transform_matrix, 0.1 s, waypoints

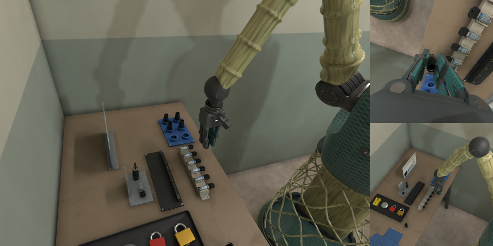R 555 -412 82, 0 1 -100, 98 -21 0, 21. Base. Camera 1059 39 676, -51 -60 -61, -80 59 9
matrix: 0.209 0.978 -0.002 0.555 0.978 -0.209 0.007 -0.412 0.006 -0.004 -1.000 0.082; gripper: 0.021
base: 0.000 0.000 0.000

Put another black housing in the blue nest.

matrix: 0.230 0.973 0.002 0.557 0.973 -0.230 0.000 -0.494 0.000 0.002 -1.000 0.083; gripper: 0.000
base: -0.001 0.000 0.001
